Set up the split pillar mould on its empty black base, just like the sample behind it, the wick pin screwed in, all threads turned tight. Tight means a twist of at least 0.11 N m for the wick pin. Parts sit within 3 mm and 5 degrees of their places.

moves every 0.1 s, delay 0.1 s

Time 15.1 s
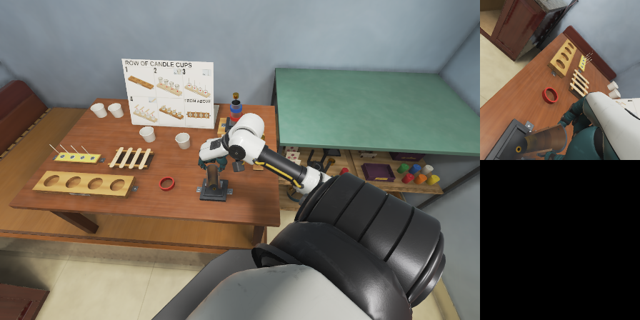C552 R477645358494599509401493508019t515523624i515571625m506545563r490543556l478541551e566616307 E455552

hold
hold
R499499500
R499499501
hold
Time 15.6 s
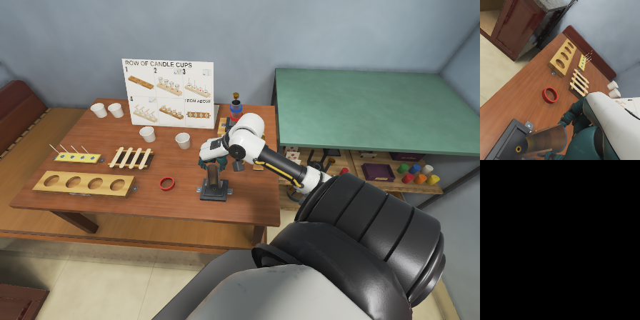C552 R477645358494599509401493508019t515523624i515571625m506545563r490543556l478541551e566616307 E455552

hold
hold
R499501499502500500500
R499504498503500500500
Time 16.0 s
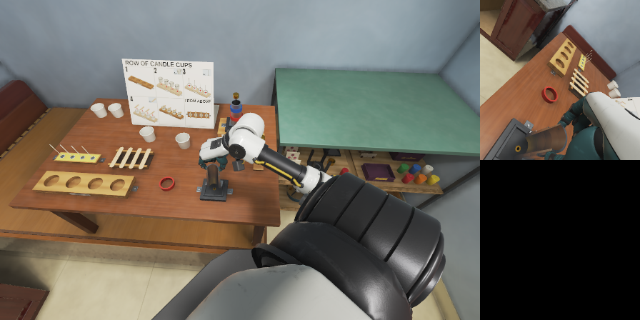C552 R477645359494599509401493508019t515523624i515571625m506545563r490543556l478541551e566616307 E455552

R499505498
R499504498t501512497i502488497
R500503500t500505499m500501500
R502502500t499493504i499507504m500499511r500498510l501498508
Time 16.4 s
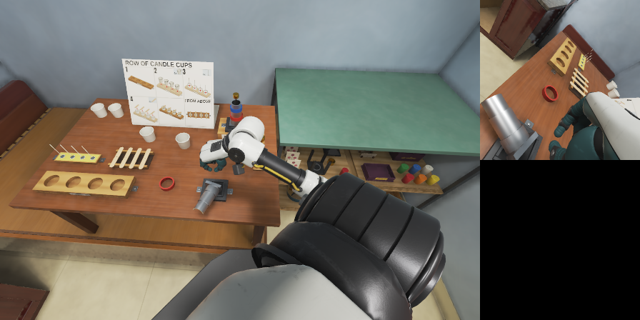C552 R477647358494599511401493508000t516538621i517556622m507544563r490543556l478541551e565617305 E455552

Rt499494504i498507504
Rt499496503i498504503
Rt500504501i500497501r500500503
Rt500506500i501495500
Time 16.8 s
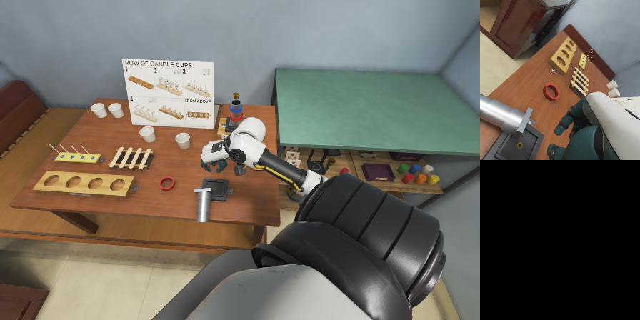C552 R478648359494599511401493508004t515533624i515562626m507543573r490541566l479539559e566617305 E455552

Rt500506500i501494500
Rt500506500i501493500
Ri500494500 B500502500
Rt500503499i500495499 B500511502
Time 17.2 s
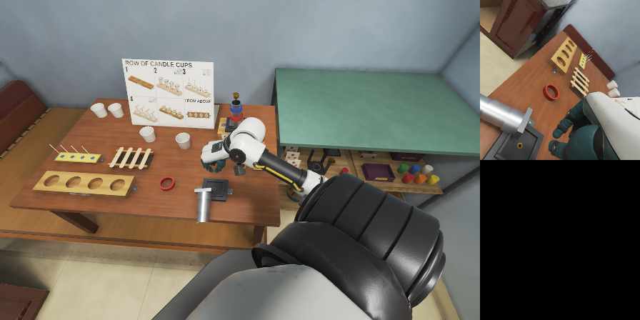C552 R478648359494599511401493508000t515540625i516555626m507543574r490540566l479539559e566617305 E455552

Rt500509497i501490496m500500499r500500498l500500499 B500525505
Rt501512496i502488496m500500497r500500497l500500497 B500540508
Rt500506498i501495498 B499551510
Rt500505499m500500497r500500497 B499558511
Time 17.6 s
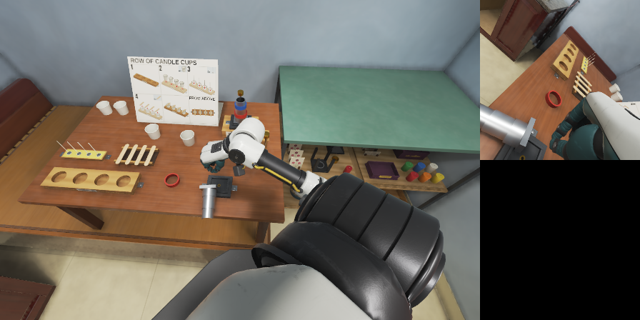C552 R476648357494599511401493508000t515542624i516553626m507544572r490540564l479540557e561618301 E455552

Rt500504498m500500497r500500497l500501498 B499558511
Rm500500497r500501498 B500555510
Ri501495499r500501498 B500546509
Rr500501499 B500536507
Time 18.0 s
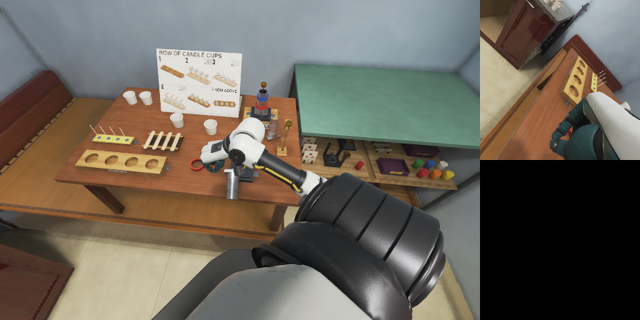C552 R478648359494599512401493508000t515542624i517553626m507544568r490541561l478540555e566616306 E455552

B499520504
Rt501504499
hold
Ri501496499
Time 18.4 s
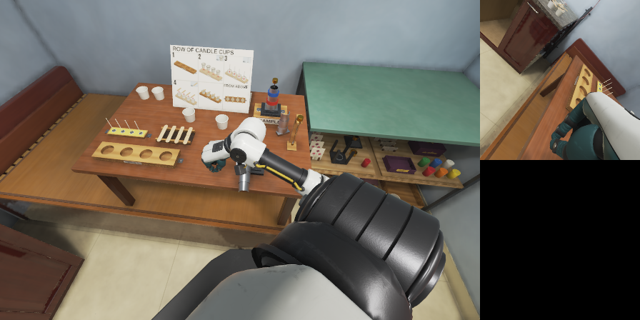C552 R479648359494599512401493508000t515541624i517552626m507544568r490541560l478540555e568616307 E455552

Rt500504498
hold
hold
hold
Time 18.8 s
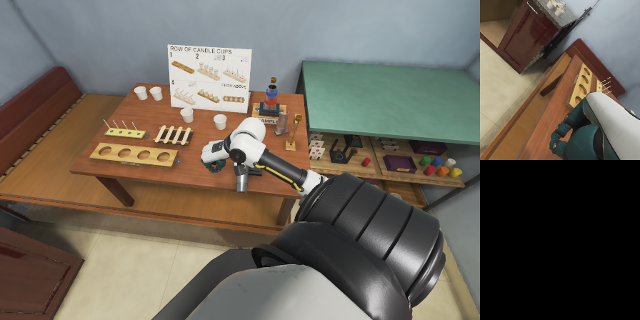C552 R478648358494599511401493508000t515541624i518552626m507544568r490541560l478540555e566617305 E455552

Rt500504499i500497499
hold
hold
hold
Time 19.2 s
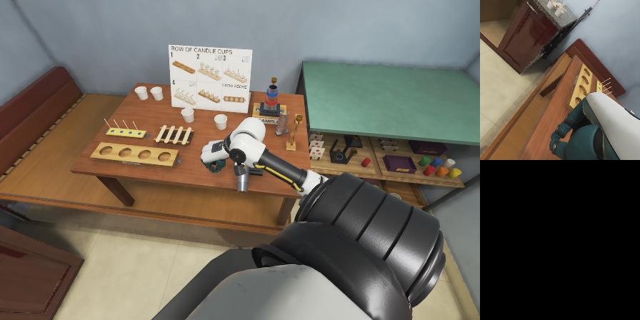C552 R478648359494599511401493508000t515540624i517551626m507544568r490541560l478540555e566616305 E455552

R504502501505500498500t500502499i500501500m500500501r500500501
R510507503511501496500t500488501i499515502m500500503r500500502l500500501
R519515506518501493500t500471501i498529503m500500505r500500503l501498503
R525520508524501491500t500467500i498540501m500500505r500501503l500499504
